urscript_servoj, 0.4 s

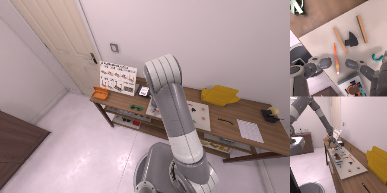R joints -48 41 -22 117 14 25 36, 507 214 58, 12 -7 -99, 86 -48 14, 31, tips 0 -29 158, 30 118 163, 0 26 160, -30 125 157. Torso joints 857. Base. Camera 11 179 869, 58 18 -80, 30 -96 0
servoj([-0.8450, 0.7129, -0.3859, 2.0356, 0.2360, 0.4382, 0.6334])
rq_move(203)
set_thumb([0.000, -0.029, 0.158])
set_index([0.030, 0.118, 0.163])
set_middle([0.000, 0.026, 0.160])
set_ring([-0.030, 0.125, 0.157])
set_torso([0.857])
set_base([0.000, 0.000, 0.0000])

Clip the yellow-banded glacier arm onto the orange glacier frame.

servoj([-0.7422, 0.7534, -0.3039, 2.0024, 0.2645, 0.4530, 0.5654])
rq_move(227)
set_thumb([0.000, -0.023, 0.158])
set_index([0.030, 0.125, 0.156])
set_middle([0.000, 0.017, 0.160])
set_base([0.000, 0.000, -0.0003])
